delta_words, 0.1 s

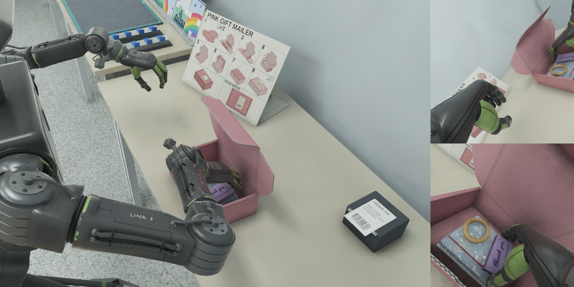R -3 884 795, 2 100 2, 82 -3 58, 93, tips 15 -7 124, 21 100 125, 4 101 125, -13 101 122, -28 100 105. L -200 730 1109, 31 95 1, -95 31 1, 30, tips 15 -24 125, 21 -69 125, 4 -70 126, -12 -70 122, -28 -72 109. Base. Camera 1733, 0 66 75, 100 1 0

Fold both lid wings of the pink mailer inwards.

R up 24 open 1t500500500i500500500m500500500r500500500l500500500 L close 1t500500499i500500500m500500500r500500500l500500500
